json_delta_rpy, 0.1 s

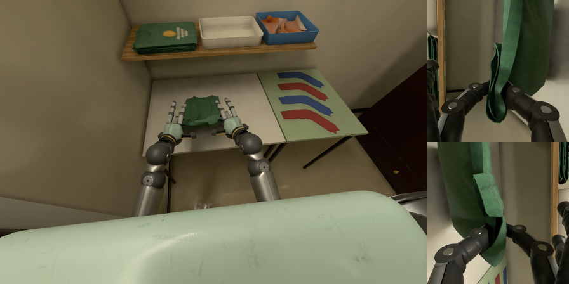R 559 -97 1061, 88 26 -39, 41 0 91, 0, tips 0 -11 146, 23 78 145, 0 8 147, -23 78 145. L 555 85 1060, 88 -26 -39, -40 0 -91, 0, tips 0 9 146, 23 -78 145, 0 -9 148, -23 -87 142. Base. Head -6 59. Camera 120 -7 1584, 51 -6 -86, -11 -99 0

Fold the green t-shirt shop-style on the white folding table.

{"right": {"position": {"x": -0.1, "y": 0.3, "z": 3.9}}, "left": {"position": {"x": 0.3, "y": 0.0, "z": 4.0}}}
